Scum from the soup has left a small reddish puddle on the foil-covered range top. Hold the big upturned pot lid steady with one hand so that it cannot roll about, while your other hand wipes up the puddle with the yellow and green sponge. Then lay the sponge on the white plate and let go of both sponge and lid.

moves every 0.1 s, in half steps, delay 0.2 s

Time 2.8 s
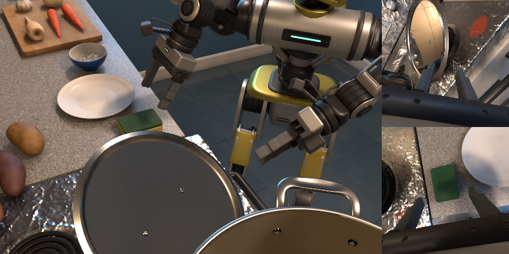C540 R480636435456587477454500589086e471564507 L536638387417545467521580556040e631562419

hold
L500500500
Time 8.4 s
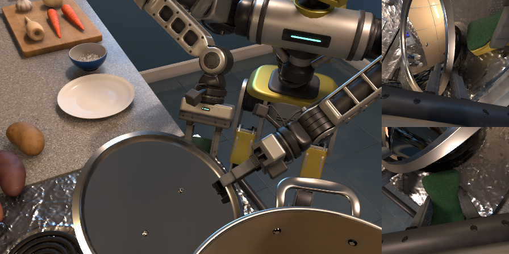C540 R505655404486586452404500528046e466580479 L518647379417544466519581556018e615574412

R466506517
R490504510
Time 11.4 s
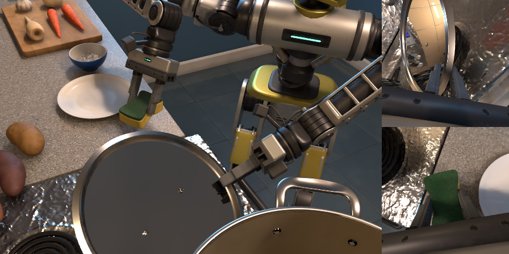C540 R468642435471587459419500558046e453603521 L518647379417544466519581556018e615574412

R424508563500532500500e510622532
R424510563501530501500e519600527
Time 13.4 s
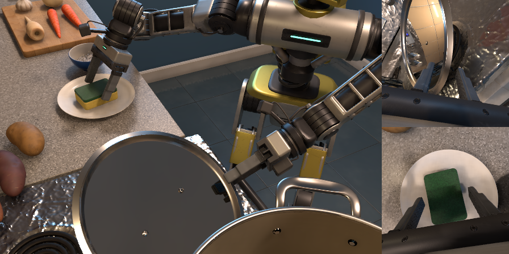C540 R442647460460586470440500580085e462640537 L524645382417545466520580556042e619570414

R533430524e486456497 L567464526
R527444518e487468490 L553472521
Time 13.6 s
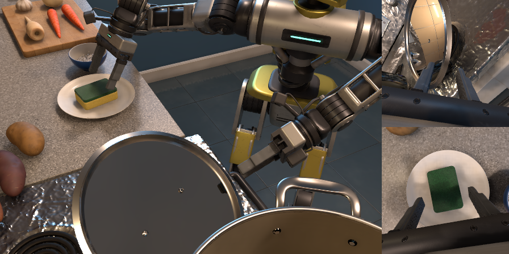C540 R446638463460586470440500580085e461634538 L532640385417545466520580556042e627565417

R514470511 L530484512
hold
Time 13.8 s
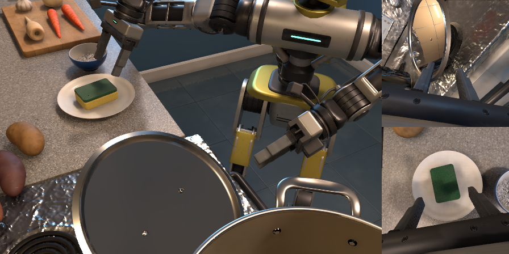C540 R450631466460586470440500580085e459631537 L539636388417544466520580556042e633562419

R499500499
hold
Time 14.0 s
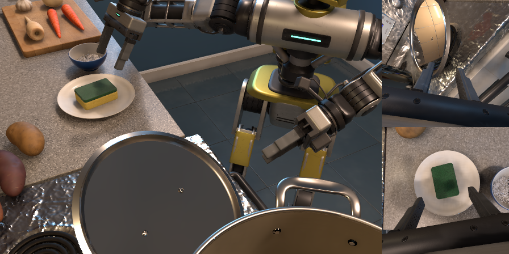C540 R450631466460586470440500580085e459630536 L539636388417545466520580556042e635562420

hold
hold
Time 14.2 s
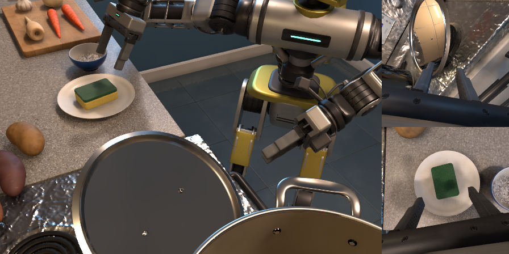C540 R450631466460587470440500580085e459630536 L539636388417545466520580556042e635562420

R500500500
hold
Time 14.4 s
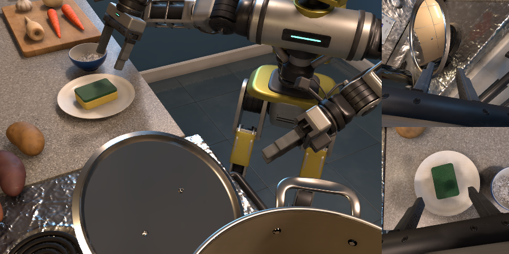C540 R450631466460587470440500580085e459630536 L539636388417545466520580556042e635562420

hold
hold
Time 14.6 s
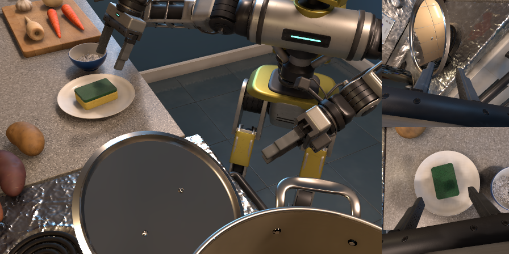C540 R450631466460587470440500580085e459630536 L539636388417545466520580556042e635562420

hold
hold
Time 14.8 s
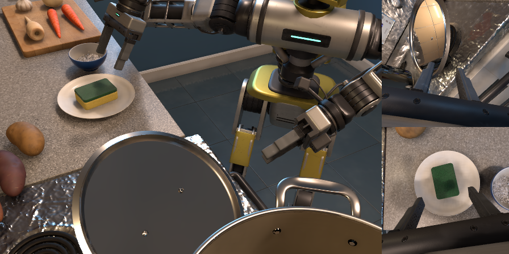C540 R450631466460587470440500580085e459630536 L539636388417545466520580556042e635562420

hold
hold
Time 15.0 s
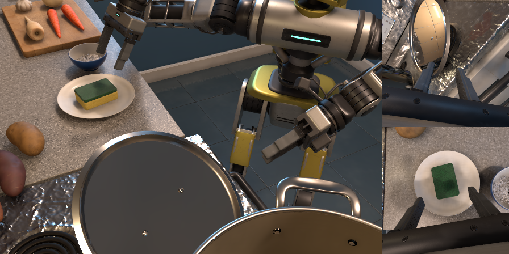C540 R450631466460587470440500580085e459630536 L539636388417545466520580556042e635562420

hold
hold
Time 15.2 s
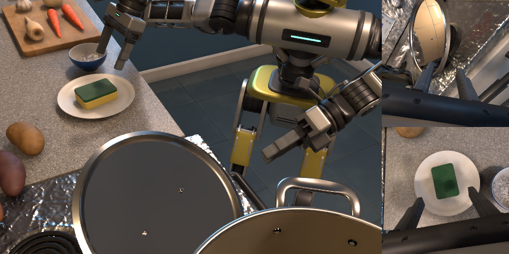C540 R450631466460587470440500580085e459630536 L539636388417545466520580556042e635562420

hold
hold
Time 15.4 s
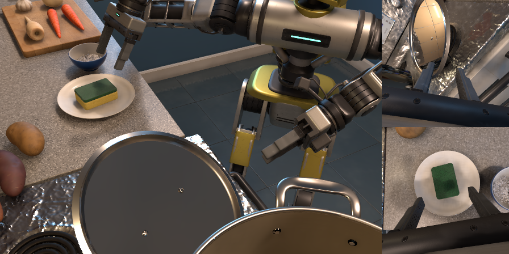C540 R450631466460587470440500580085e459630536 L539636388417545466520580556042e635562420

done
